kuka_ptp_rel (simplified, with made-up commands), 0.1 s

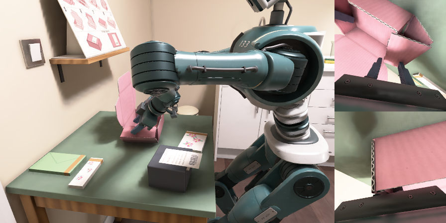R joints 73 40 -97 109 33 -62 77, 527 -120 803, 62 11 -77, -16 99 1, 13. L joints 99 36 -122 122 28 -58 132, 489 92 861, 69 -20 -69, -14 90 -41, 45. Torso joints 336. Base. Camera 186 785 1217, 23 -90 -37, -97 -24 -2

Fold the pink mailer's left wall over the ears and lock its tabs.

R: PTP_REL {A1 -0.02, A2 0.01, A3 0.00, A4 -0.03, A5 0.00, A6 0.05, A7 -0.01}
R: GRIP(12.4)
L: PTP_REL {A1 0.93, A2 -3.74, A3 0.05, A4 -1.66, A5 4.44, A6 -2.99, A7 -2.38}
L: GRIP(44.3)
